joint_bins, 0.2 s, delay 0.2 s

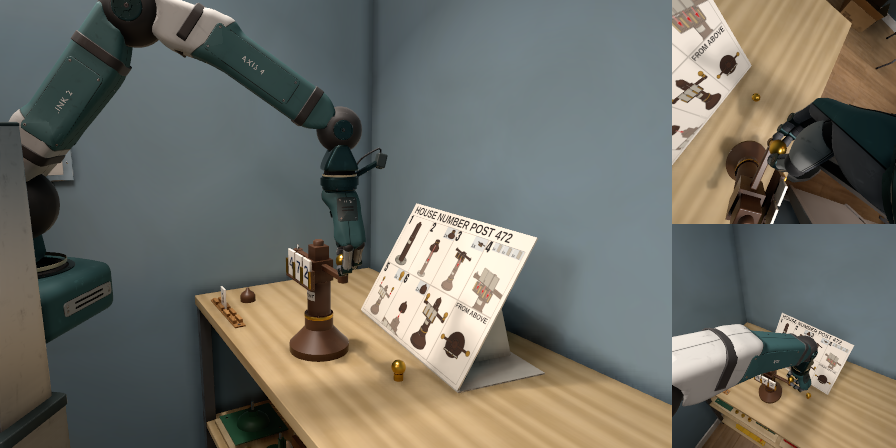R joints 70 28 97 55 86, 267 -475 1037, 55 23 -80, -73 -32 -60, 19, tips 15 27 124, 24 60 125, 6 63 126. Torso joints 679. Base. Camera -611 -611 1278, 97 16 -19, 17 -99 0

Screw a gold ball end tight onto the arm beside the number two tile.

122 123 136 124 220 11 128 128 128 128 128 128 128 127 128 128 128 128 128
